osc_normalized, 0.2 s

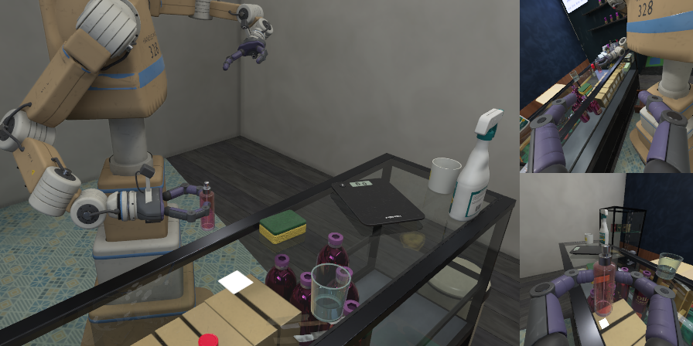R 210 -445 123, 100 7 -4, 7 -100 -1, 23, tips 0 -23 130, 0 17 130. L 351 100 282, -37 -89 -26, -86 44 -27, 94, tips 0 57 146, 0 -53 147. Camera 170 -1243 585, 16 88 -45, 99 -17 2

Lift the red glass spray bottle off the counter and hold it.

[0.098, 0.268, 0.014, -0.002, -0.005, 0.188, 0.87, 0.000, 0.000, 0.000, 0.000, 0.000, 0.000, 0.022, -0.017, -0.034, 0.193, 0.000, 0.100, -0.26, 0.000, -0.031, 0.001, 0.000, 0.042, -0.012]
